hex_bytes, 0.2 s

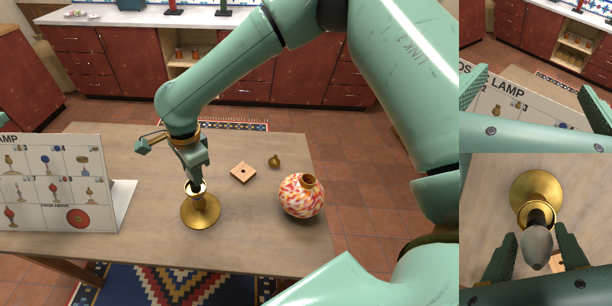R -93 418 314, 0 100 0, -59 0 80, 46. L -524 261 318, -28 25 93, 96 -1 29, 110. Base. Camera 618, 0 73 68, 100 0 0

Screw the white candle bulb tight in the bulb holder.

800800800800800800950800800800800800800000800800800
